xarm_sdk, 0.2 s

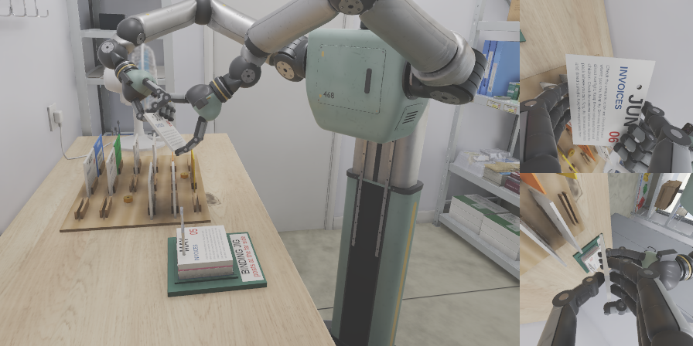R 500 -305 254, -13 79 -60, -60 42 68, 4, tips 0 -11 146, 23 10 148, 0 10 147, -23 11 147. L 520 -241 234, 64 -47 -61, 33 -54 77, 101, tips 0 60 145, 23 -58 147, 0 -58 147, -23 -58 147. Base. Camera 1026 614 485, -65 -68 -34, -73 68 3
right.set_servo_cartesian([499.8, -305.5, 253.9, 131.0, 25.0, -150.7])
right.set_gripper_position(24)
right.move_thumb(0.0, -10.8, 145.8)
right.move_index(23.0, 9.9, 147.6)
right.move_middle(0.0, 10.5, 147.3)
right.move_ring(-23.0, 11.1, 146.8)
left.set_servo_cartesian([520.3, -241.0, 234.5, 128.4, -11.1, 45.2])
left.set_gripper_position(679)
left.move_thumb(0.0, 60.3, 145.4)
left.move_index(23.0, -58.1, 146.7)
left.move_middle(0.0, -58.1, 146.9)
left.move_ring(-23.0, -57.8, 146.9)
base.move(0.0, 0.0, 0.0)

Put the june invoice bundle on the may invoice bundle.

right.set_servo_cartesian([500.5, -305.8, 254.7, 131.0, 25.0, -150.7])
right.set_gripper_position(34)
right.move_thumb(0.0, -10.5, 145.4)
right.move_index(23.0, 9.7, 147.3)
right.move_middle(0.0, 11.7, 147.3)
right.move_ring(-23.0, 12.3, 146.8)
left.set_servo_cartesian([520.1, -241.0, 234.5, 128.4, -11.1, 45.2])
left.set_gripper_position(574)
left.move_thumb(0.0, 48.7, 146.2)
left.move_index(23.0, -50.1, 147.8)
left.move_middle(0.0, -50.1, 147.9)
left.move_ring(-23.0, -50.9, 147.9)
base.move(0.0, 0.1, 0.0)
